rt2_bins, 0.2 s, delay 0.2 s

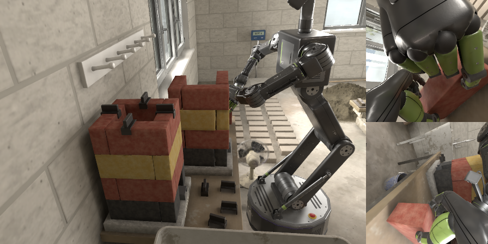R 366 -211 90, 60 -3 -80, 8 100 2, 31, tips 16 16 124, 17 79 126, 6 45 63, -10 43 56, -22 42 51. L 465 -216 86, 46 -2 -89, 4 100 0, 42, tips 15 -7 124, 15 -86 125, 6 -43 74, -10 -40 66, -21 -39 59. Base. Camera 659 1380 813, 0 -90 -44, -100 4 -7

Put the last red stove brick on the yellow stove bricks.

0 128 128 128 128 128 128 210 128 128 128 128 128 128 128 128 128 128 128 128 128 128 128 128 128 128 128 128 128 162 128 126 128 128 130 128 128 128 128 128 128 128 128 128 128 128 128 128
